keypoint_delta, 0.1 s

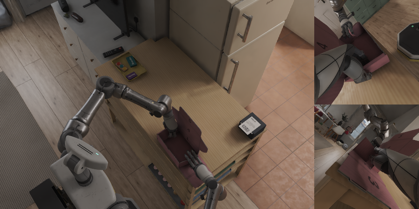R 182 1745 687, -20 80 57, -49 -58 65, 39, tips 30 104 102, 29 154 105, 5 165 110, -18 157 105. L 26 1685 906, -11 98 17, -54 -20 82, 31, tips 15 -31 133, 26 -78 136, 7 -79 135, -11 -44 68. Base. Camera 2549, -2 84 55, 100 2 0

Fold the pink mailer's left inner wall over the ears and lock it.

R498510504496495502510516484t500501499i504492508m500501500r497494506 L501501502502500495496498504t500498500i499505499m500503499r500500501 B500500500
